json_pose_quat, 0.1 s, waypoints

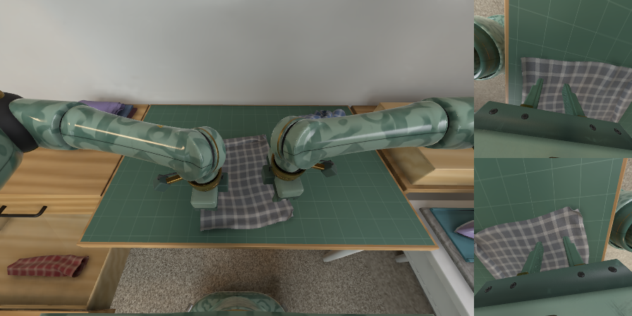R 403 -100 861, 11 2 -99, -99 -13 -11, 39. L 381 64 857, 10 0 -100, 100 0 10, 38. Base. Head 0 52. Camera 177 0 1281, 62 0 -78, 0 -100 0
{"right": {"position": [0.403, -0.100, 0.861], "rotation": [0.041, -0.749, 0.660, -0.035], "gripper": 0.039}, "left": {"position": [0.381, 0.064, 0.857], "rotation": [0.036, 0.707, 0.706, 0.034], "gripper": 0.038}, "base": [0.000, 0.000, 0.000], "head": [0.002, 0.901]}

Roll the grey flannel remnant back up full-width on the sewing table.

{"right": {"position": [0.350, -0.106, 0.859], "rotation": [0.004, -0.765, 0.645, 0.000]}, "left": {"position": [0.328, 0.058, 0.856], "rotation": [0.000, 0.708, 0.706, -0.002]}, "base": [0.000, 0.000, -0.001], "head": [0.002, 0.902]}
